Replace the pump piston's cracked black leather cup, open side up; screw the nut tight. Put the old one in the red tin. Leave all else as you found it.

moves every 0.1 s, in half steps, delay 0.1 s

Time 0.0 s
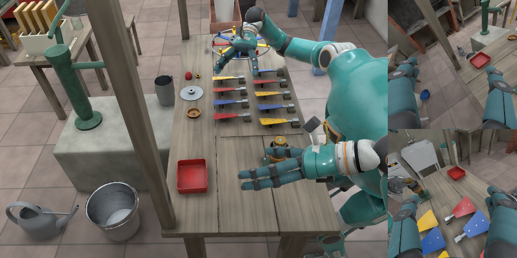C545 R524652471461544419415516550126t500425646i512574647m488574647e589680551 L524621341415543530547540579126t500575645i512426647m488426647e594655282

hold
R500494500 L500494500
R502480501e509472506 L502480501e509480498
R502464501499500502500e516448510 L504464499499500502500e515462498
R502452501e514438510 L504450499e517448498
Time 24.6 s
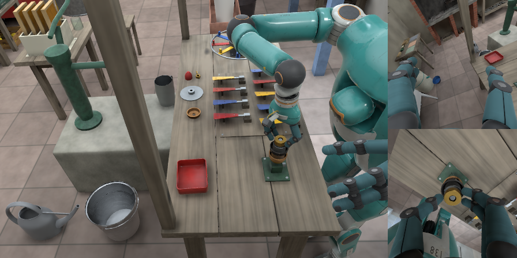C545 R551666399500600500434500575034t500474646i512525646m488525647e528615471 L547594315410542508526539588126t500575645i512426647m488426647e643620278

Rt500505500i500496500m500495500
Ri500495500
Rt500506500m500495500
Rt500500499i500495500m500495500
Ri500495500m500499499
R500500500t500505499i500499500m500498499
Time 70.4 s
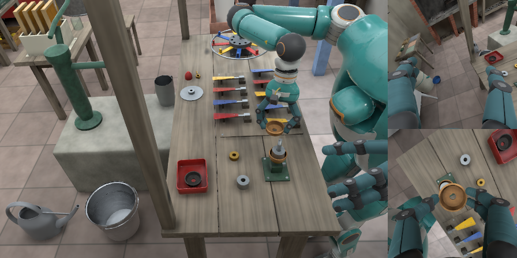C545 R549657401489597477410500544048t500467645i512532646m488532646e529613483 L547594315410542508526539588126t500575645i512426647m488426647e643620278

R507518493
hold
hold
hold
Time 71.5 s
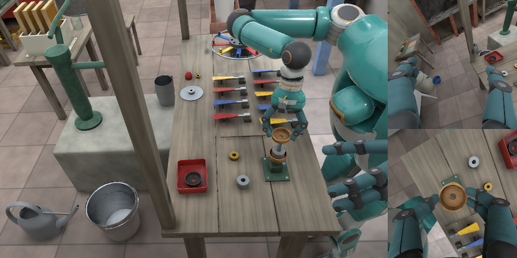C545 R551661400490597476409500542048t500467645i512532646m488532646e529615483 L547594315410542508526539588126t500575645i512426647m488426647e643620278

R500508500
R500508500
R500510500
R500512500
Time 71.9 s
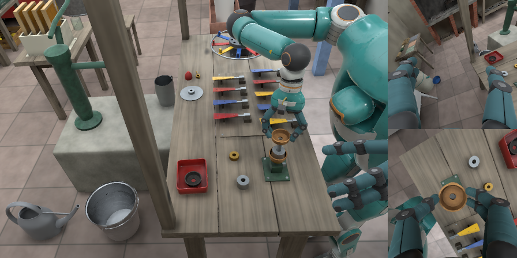C545 R551663400490597476409500542048t500467645i512532646m488532646e529616483 L547594315410542508526539588126t500575645i512426647m488426647e643620278

R500512500
R500510500
R500510500
R500512500
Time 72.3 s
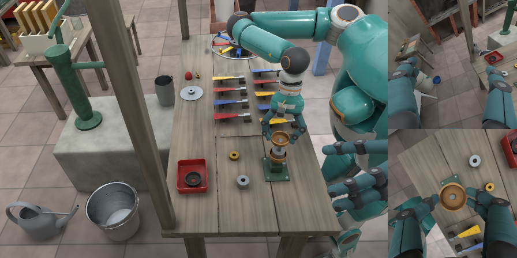C545 R551665400490597476409500542048t500467645i512532646m488532646e529618483 L547594315410542508526539588126t500575645i512426647m488426647e643620278

R500512500
R500510500
R500510502
R502512502
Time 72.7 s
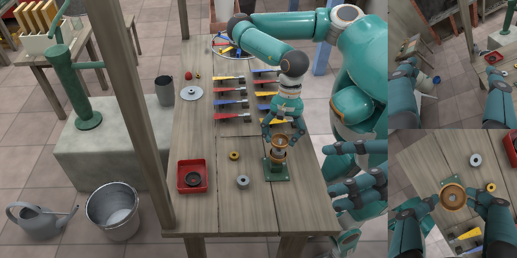C545 R551667400490597476409500542048t500467645i512532646m488532646e529619483 L547594315410542508526539588126t500575645i512426647m488426647e643620278

R500512500
R500512500
R500510500
R500510500
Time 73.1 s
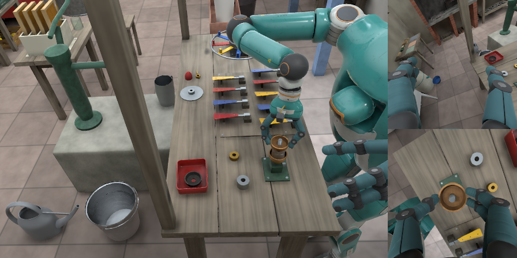C545 R551670400490597476409500542048t500467645i512532646m488532646e529621483 L547594315410542508526539588126t500575645i512426647m488426647e643620278

R500512500
R500512500e500498500
R500512500e500498498
R500510500
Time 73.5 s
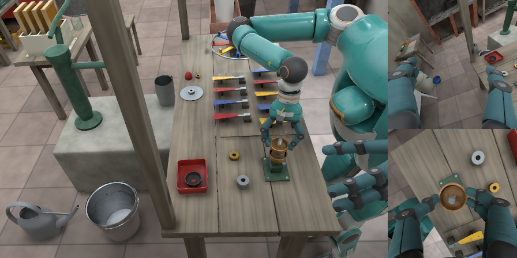C545 R551673400490597476409500542048t500467645i512532646m488532646e529621483 L547594315410542508526539588126t500575645i512426647m488426647e643620278

R500510500
R500510500
R500510500
hold
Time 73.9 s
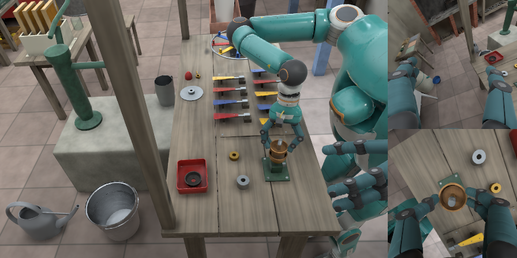C545 R551675400490597476409500542048t500467645i512532646m488532646e529623484 L547594315410542508526539588126t500575645i512426647m488426647e643620278

hold
R500500500t500504500i500497500m500497500
Rt500501500i500499500m500499500
R500498500t500499500i500501500m500501500
R500494500t500498500i500502500m500502500
R500474500502502500500t500497500i500504500m500504500
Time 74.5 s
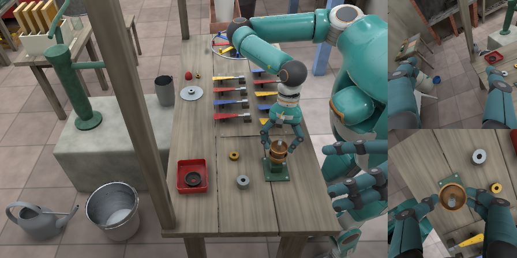C545 R551674400490597476409500542051t500465646i512533646m488533646e529622483 L547594315410542508526539588126t500575645i512426647m488426647e643620278

R496450500502504498500t500496500i500505500m500505500
R483430492502506498500t500494500i500506500m500505500
R464422481504508499500i500504500m500504500
R439442470504508499500t500497500
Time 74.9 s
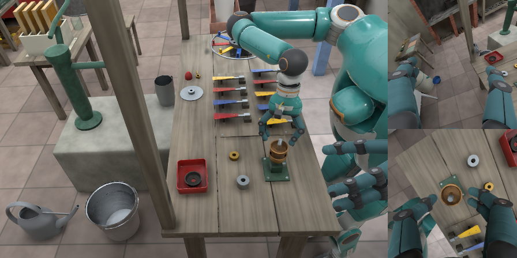C545 R547661398489597479411500546062t500460646i512539646m488538646e529614481 L547593316410542508526540588126t500575645i512426647m488426647e643620278

R420474460502508498500
R415508457502508498500
R416534459502508498500
R435562470502508498500
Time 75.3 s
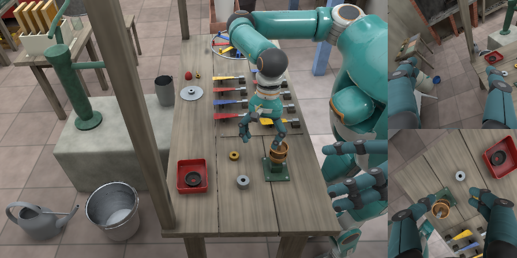C545 R529660390490598482414501551063t500459646i512539646m488539646e528615474 L547594315410542508526539588126t500575645i512426647m488426647e643620278

R454584478502508500500e501538478
R473592487502508500500e502540484
R485588492502508500500
R494572497502506500500
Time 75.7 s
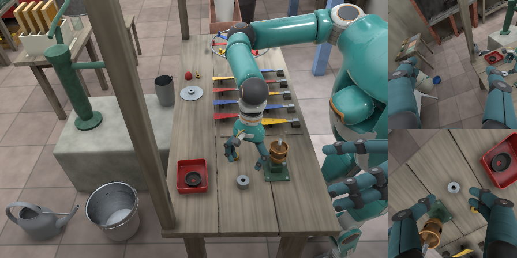C545 R522679386490598485417500556063t500459646i512539646m488539646e529624470 L547594315410542508526539588126t500575645i512426647m488426647e643620278

R496546498500504500500
R498522498500502500500
R500508500
hold
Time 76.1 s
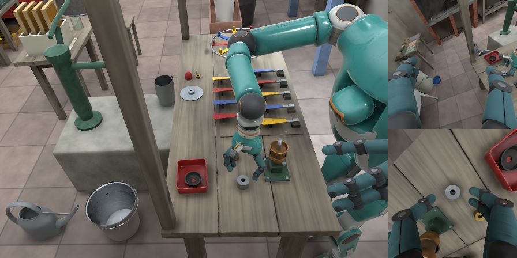C545 R522685386490598485418500557063t500459646i512539646m488539646e529627470 L547594315410542508526539588126t500575645i512426647m488426647e643620278

hold
hold
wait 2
R500518500t500505500i500495500m500495500
R502538502
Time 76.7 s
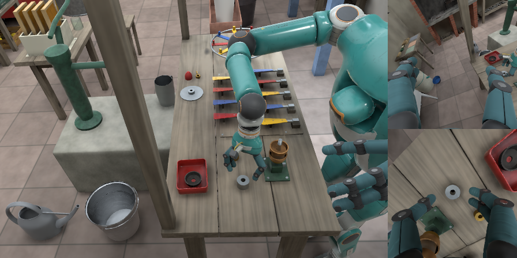C545 R522687386490598485418500557062t500460646i512539646m488539646e529628470 L547593315410542508526539588126t500575645i512426647m488426647e643620278

R502544502t500505500i500495500m500495500
R500538500t500505500i500495500m500495500
R500534500t500505500i500495500m500495500
R500530500t500501500i500499500m500499500
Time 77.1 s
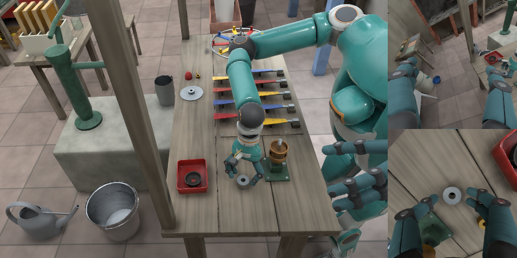C545 R522696386490598485418500557049t500466646i512533647m488533646e530633470 L547594315410542508526539588126t500575645i512426647m488426647e643620278

R500518500t500505499i500496500m500497500
Rt500502500i500499500m500499500
Rt500505499i500496499m500496499
Rt500501500i500499500m500499500
Rt500503500i500496500m500497500
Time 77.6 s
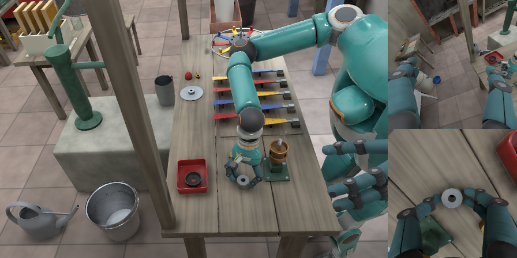C545 R522698386490598485418500557042t500470645i512529646m488530646e530635470 L547594315410542508526539588126t500575645i512426647m488426647e643620278

Rt500504501i500496501m500496501
Ri500496500
Rt500505500i500495500m500496500
Rt500500499i500495500m500495500
Rt500499500i500495500m500495500
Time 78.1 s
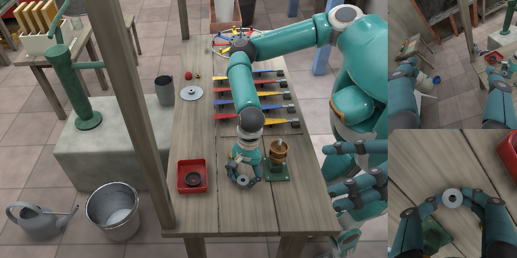C545 R522698386490598485418500557033t500474646i512524647m488525647e530634470 L547594315410542508526539588126t500575645i512426647m488426647e643620278

Rt500504499i500499499m500498499
Rt500511498i500497499m500496499
Rt500517495i500493497m500493497
Rt500516495i500490497m500490497
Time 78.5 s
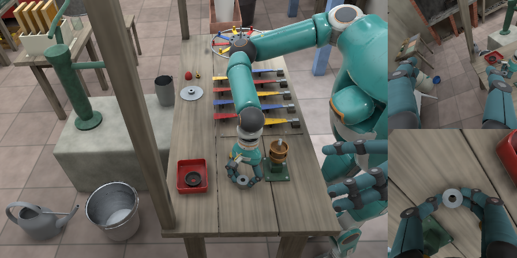C545 R522698386490598485418500557031t500476645i512523646m488525647e530634470 L547594315410542508526539588126t500575645i512426647m488426647e643620278

R500496500i500489497m500488497
R502472500500498500500
R502442500500496500500e494462503
R504414502500494500500
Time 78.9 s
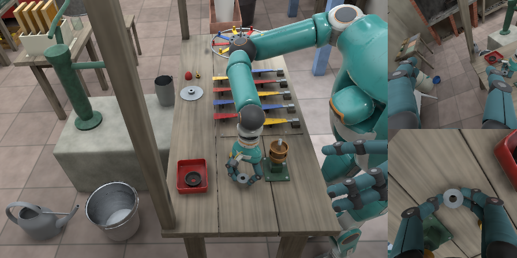C545 R522692386490598485417500556030t500477645i512523646m488525647e529631470 L547594315410542508526539588126t500575645i512426647m488426647e643620278

R507398505500492500500
R509390505500492500500
R513390506500492500500
R525396511500490500500
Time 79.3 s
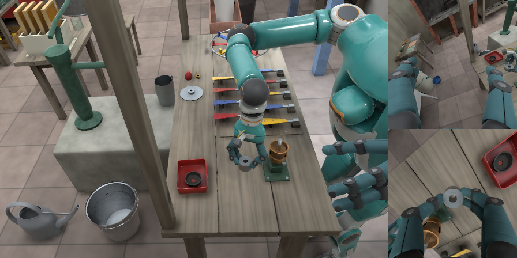C545 R524669387491598484414500551030t500477645i512523646m488525647e528619472 L547594315410542508526539588126t500575645i512426647m488426647e643620278

R542408519500490500500e501444512
R565434532502492498500
R584460541502492498500
R591482544500492500500
